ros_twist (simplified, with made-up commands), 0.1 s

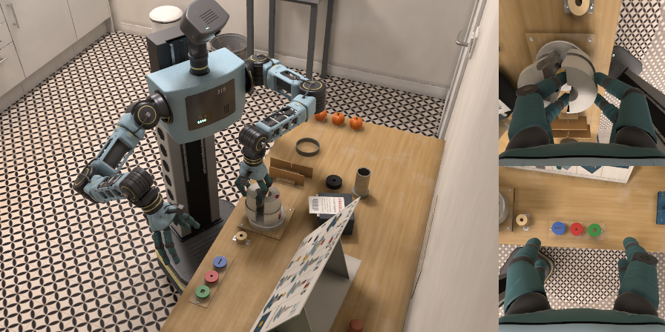R 512 -358 166, 41 28 -87, 57 -82 0, 112, tips 19 -66 131, 19 66 131, -19 66 131, -19 -66 131. L 423 -45 111, 0 0 -100, -85 -52 0, 30, tips 18 23 130, 19 -24 130, -19 -24 130, -19 24 130. Base. Camera 1392 -738 1291, -61 43 -67, 58 81 -1

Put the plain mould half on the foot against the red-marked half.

right_twist: {linear: {x: 0.000, y: 0.000, z: 0.000}, angular: {x: 0.00, y: 0.00, z: 0.00}}
right_gripper: {position: 0.112}
right_thumb: {thumb_x: 0.000, thumb_y: 0.000, thumb_z: 0.000}
right_index: {index_x: 0.000, index_y: 0.000, index_z: 0.000}
right_middle: {middle_x: 0.000, middle_y: 0.000, middle_z: 0.000}
right_ring: {ring_x: 0.000, ring_y: 0.000, ring_z: 0.000}
left_twist: {linear: {x: -0.004, y: -0.002, z: -0.002}, angular: {x: 0.00, y: 0.00, z: 0.00}}
left_gripper: {position: 0.015}
left_thumb: {thumb_x: 0.002, thumb_y: 0.076, thumb_z: 0.031}
left_index: {index_x: -0.005, index_y: -0.125, index_z: 0.070}
left_middle: {middle_x: -0.005, middle_y: -0.125, middle_z: 0.075}
left_ring: {ring_x: -0.005, ring_y: 0.125, ring_z: 0.075}
cmd_vel: {linear: {x: 0.000, y: 0.000}, angular: {z: 0.00}}
